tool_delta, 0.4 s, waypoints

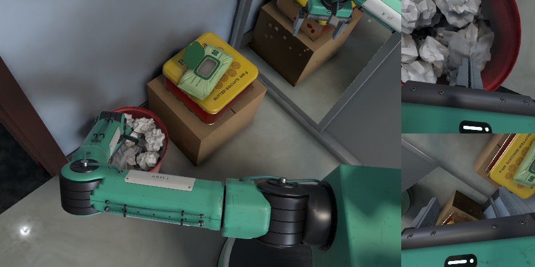R 407 817 732, 0 100 0, -100 0 5, 110. L -182 1221 510, 0 100 0, -52 0 -86, 2. Camera 1518, 8 90 43, 100 -9 0

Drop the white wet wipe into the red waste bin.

R500500500500500500500 L500500500500499500553
